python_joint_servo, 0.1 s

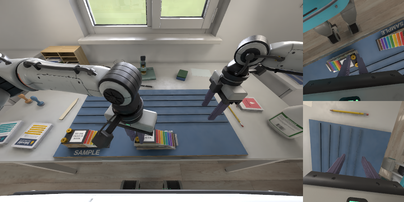R joints 108 57 -106 113 -81 85 -36, 418 -256 88, 0 0 -100, -100 -1 0, 66. L joints 91 24 -86 127 93 -93 -93, 293 53 80, 0 0 -100, 28 96 0, 24. Torso joints 241. Base. Head 0 49. Camera 148 0 457, 66 0 -75, 0 -100 0
right.servo_j([1.888, 0.987, -1.855, 1.974, -1.416, 1.487, -0.627])
right.gripper.move(0.066)
left.servo_j([1.590, 0.422, -1.500, 2.219, 1.629, -1.620, -1.629])
left.gripper.move(0.024)
torso.move(0.241)
base.move(0.000, 0.000, 0.000)
head.move(0.001, 0.850)

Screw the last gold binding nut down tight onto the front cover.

right.servo_j([1.887, 0.987, -1.856, 1.974, -1.416, 1.486, -0.626])
left.servo_j([1.593, 0.420, -1.504, 2.217, 1.630, -1.619, -1.145])
